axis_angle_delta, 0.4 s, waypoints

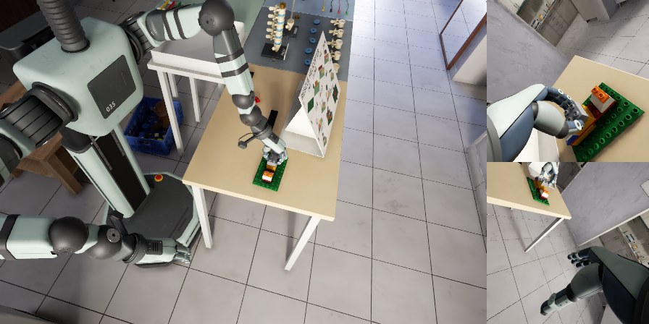R 453 -291 151, 0 0 -100, 82 57 0, 81, tips 13 -10 103, 18 89 104, 3 90 105, -11 90 102. L 572 172 74, 0 0 -100, -100 -10 0, 26, tips 14 -20 104, 20 -58 105, 5 -59 105, -9 -37 47. Base. Camera 710 -426 908, -22 53 -82, 91 42 3

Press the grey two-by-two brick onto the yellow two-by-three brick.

right position: 0.0 0.0 0.0; rotation: -0.06 -1.00 0.03 0.2
left position: 0.0 0.0 -0.5; rotation: -0.46 -0.36 -0.81 0.1; gripper: 1.2; thumb: 0.1 -2.4 -0.8; index: -0.2 1.3 -0.4; middle: 0.0 1.1 -0.4; ring: 0.0 0.0 0.0
base: 0.0 0.0 0.0
